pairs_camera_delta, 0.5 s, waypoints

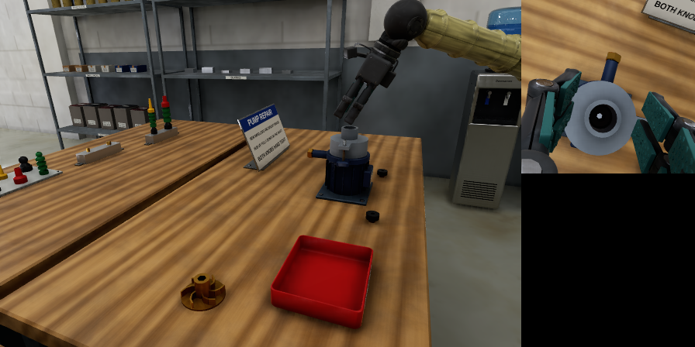R 222 -158 846, -40 76 51, 39 -36 85, 62. Camera 390, -3 -93 -36

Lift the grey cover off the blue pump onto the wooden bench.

position x=+2 y=+37 z=+18 rotation rx=-0.2 ry=-0.5 rz=-0.1 grip=-6
